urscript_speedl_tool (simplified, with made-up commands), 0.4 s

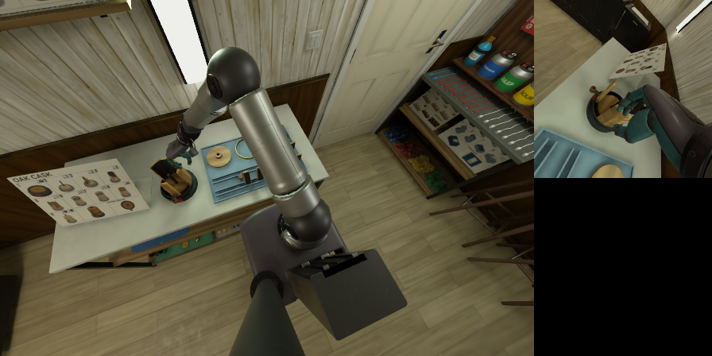R -365 684 396, -2 100 -1, -95 -2 -32, 23, tips 15 27 124, 24 66 126, 6 66 126, -10 40 66, -22 39 59. Base. Camera 918, 0 90 43, 100 0 0

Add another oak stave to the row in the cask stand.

speedl(in_tool([0.083, -0.172, 0.017, 0.04, 0.08, -1.16]), a=5)
rq_move(193)
set_thumb([0.000, 0.000, 0.000])
set_index([0.000, 0.000, 0.000])
set_middle([0.000, 0.000, 0.000])
set_ring([0.000, 0.000, 0.000])
set_little([0.000, 0.000, 0.000])
set_base([0.000, 0.000, 0.000])
